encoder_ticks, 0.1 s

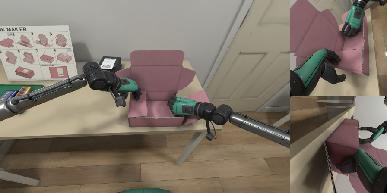R joints 33 65 -55 112 68 -12 -78, 514 -164 810, 82 5 -57, -5 100 0, 0, tips 10 42 124, 21 58 126, 3 54 125, -12 53 121, -28 52 109. L joints 67 45 -71 112 57 -59 11, 488 50 875, 9 6 -99, -60 80 -1, 49, tips 15 -14 124, 21 -77 125, 3 -79 125, -12 -80 121, -28 -82 110. Torso joints 240. Base. Head -2 41. Camera 137 -1 1290, 67 -3 -74, -3 -100 1
2420,2782,1417,3319,2820,1907,1157,0,10,42,124,21,58,126,3,54,125,-12,53,121,-28,52,109,2809,2561,1243,3327,2693,1374,2168,49,15,-14,124,21,-77,125,3,-79,125,-12,-80,121,-28,-82,110,240,0,0,2048,2027,2510

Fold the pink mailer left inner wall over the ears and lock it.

2433,2778,1387,3300,2858,1934,1106,0,16,57,119,20,46,122,4,49,123,-12,53,120,-28,51,109,2817,2554,1229,3288,2760,1415,2006,51,15,-14,124,22,-81,126,3,-79,125,-12,-80,121,-27,-82,110,239,0,0,2048,2026,2510
